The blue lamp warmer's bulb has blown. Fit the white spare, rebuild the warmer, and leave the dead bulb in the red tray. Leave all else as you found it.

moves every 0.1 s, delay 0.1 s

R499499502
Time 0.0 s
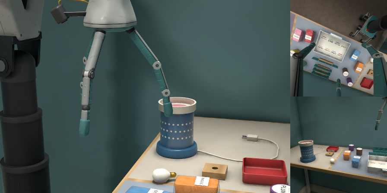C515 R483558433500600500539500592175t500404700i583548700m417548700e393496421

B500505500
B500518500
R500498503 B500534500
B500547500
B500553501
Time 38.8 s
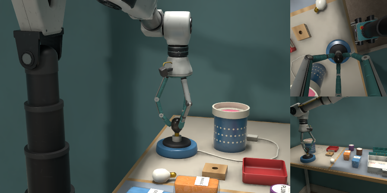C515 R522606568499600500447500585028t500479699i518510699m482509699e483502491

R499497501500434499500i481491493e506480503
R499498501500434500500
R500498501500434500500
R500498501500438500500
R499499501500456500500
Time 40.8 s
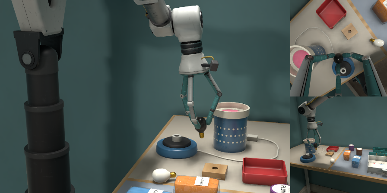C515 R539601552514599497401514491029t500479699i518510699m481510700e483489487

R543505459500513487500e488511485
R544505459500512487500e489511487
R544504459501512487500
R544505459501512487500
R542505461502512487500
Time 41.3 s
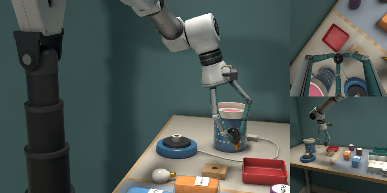C515 R559604534531595493406532510029t500479699i518510699m481510700e479493482

R534503469501509490500
R523502479501506493500
R512500489500503496500
R505500496500502497500
hold
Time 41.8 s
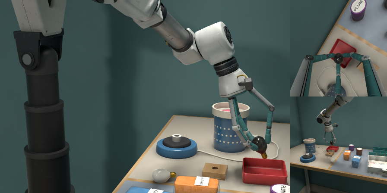C515 R572605522541591491411542520029t500479699i518510699m481510700e476498480

hold
hold
hold
R512509497t500507498i490496497m511493496
R522520493t500506499i492497498m509494497
R522529494t500504499i494498498m508495497
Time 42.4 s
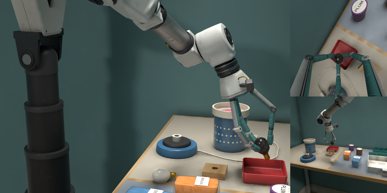C515 R574607521542590490412543521029t500479699i518511699m481510700e476499480

R512530497i495498499m507495498
R500523501t500504499m507496498
R492515502t500503499i496499499m506496498
R489510503
R488511503
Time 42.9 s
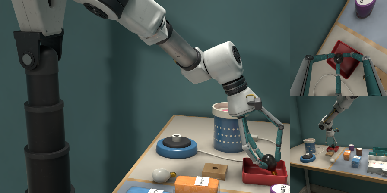C515 R577617520542590490412543521030t500478699i518511699m481510700e478506486

R489513504
R491513504
R494510503i496497498
R496507502500500501500
hold
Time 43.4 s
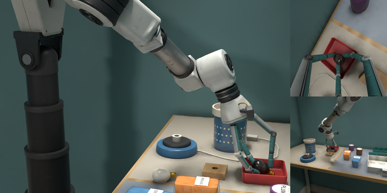C515 R573622521542590490412543521031t500477699i518512699m481509700e477510485

R499499501
hold
Rt500503499i497498499m504498499
Rt500501500i499499500m501499500
Rt500499500i501500500m499500500
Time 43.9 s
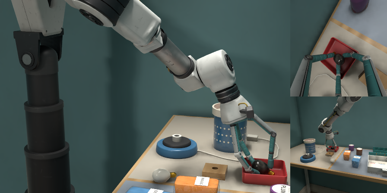C515 R573622521542590490412543521031t500477699i519511699m481509700e477510485

R500498501t500499500i501501500m499501500
Rt500498500i502501500m498501500
Rt500497500i502501500m498501500
Rt500494500i505503500m494504500
Ri505503500m494504500
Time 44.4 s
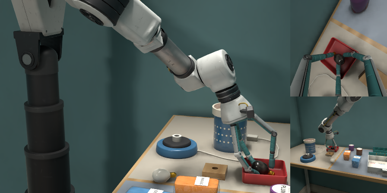C515 R573622521541591490412542521038t500473699i521513699m479511700e477510485

Ri504502500
hold
Ri501500500
R499495501
R498490501
R497477501
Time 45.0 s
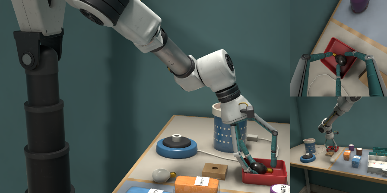C515 R573622521541591490412542521048t500469699i526515699m473515700e477510485

R492467501m500501499e497476487
R481466500500498499500
R466473498500494499500m500501500
R450483495500491498500
R439487493501489497500
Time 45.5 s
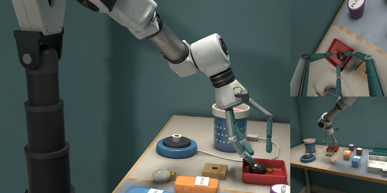C515 R568611521542590491412543519049t500469699i526515699m473515699e473502478

R432491493501488496500
R430493494501488496500
R429496495500488496500
R430498495500488495500
R430501495500488495500e428515470
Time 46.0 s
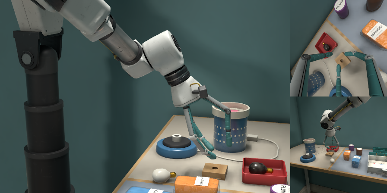C515 R541607518548588499412548504049t500469699i526515699m473516700e452501460

R430504494500488495500e424515474
R431506494500488495500e421514479
R434507494500488495500e422511485
R447507496500491496500e435508490
R464505497500494497500
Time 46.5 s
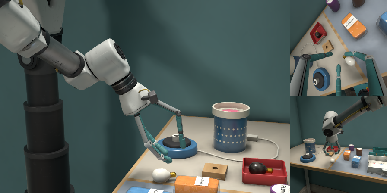C515 R512609516554584508417555489049t500469699i526515699m473516700e421506450

R481502500500496498500
R492501500
hold
hold
hold
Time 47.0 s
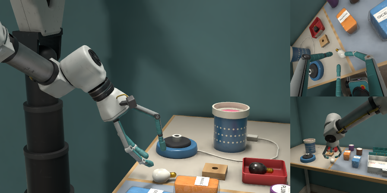C515 R502610516556582512420557484049t500469699i526515699m473516700e409507448

hold
hold
R500499501
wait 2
R504511500
R508523500499501499500
R510529500
R509526502
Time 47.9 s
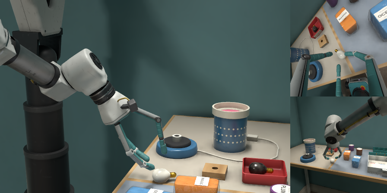C515 R503613515556582511420557484049t500469699i526515699m473516700e411509449

R507519502
R506515503500500500500
R504509502
hold
hold
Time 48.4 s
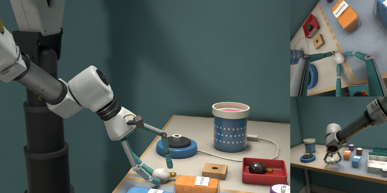C515 R507622515556582511420557484049t500469699i526515699m473516700e415515451

hold
Rt500502500i498499500m503498500
Rt500504500i496498500m505497500
Rt500504500
Rt500504500i496498500m505497500
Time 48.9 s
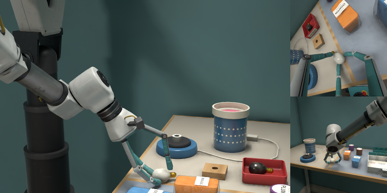C515 R507623515556582511420557484042t500472699i524514699m477514700e415515451

Rt500504500i496498500m504497500
Rt500504500i496498500m505497500
Rt500499500i501500500m501500500
Rt500504499i494496498m508496498
Rt500510497i487492496m514492495
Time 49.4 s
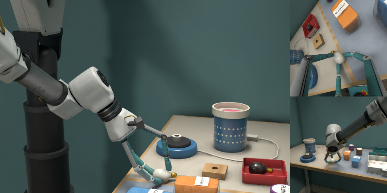C515 R507623515556582511420557484037t500475699i522513700m479512700e415515451

Rt500514496i481490494m519489493
R500496502
R500483503
R501469505501501501500m518491494
R504466509505503506500
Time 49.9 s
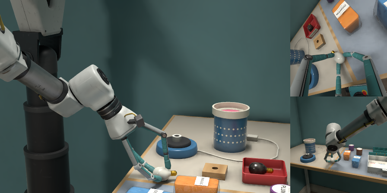C515 R507620515556582511420557484033t500477698i521511699m481511699e415514451

R506472514510506511500
R509481519513508515500
R509486521514509517500
R509487523513509517500
R509488522512510518500
